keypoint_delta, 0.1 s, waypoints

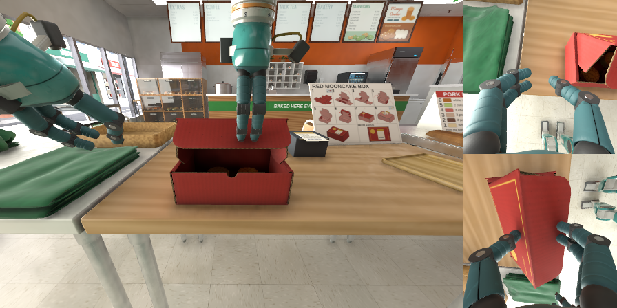R 29 59 291, -1 99 14, -1 14 -99, 58, tips 0 -40 145, 12 35 146, -12 35 147. L -217 71 248, -1 76 65, 100 0 2, 27, tips 0 23 146, 12 -22 146, -12 -21 147. Base. Head 0 22. Camera 228, 0 38 93, 100 0 0

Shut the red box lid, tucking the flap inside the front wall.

R500512486500488510500498547t500505500i500497500m500497500 L498501499499498502508499503t500499500i500500500m500499500 B499501500 E499500
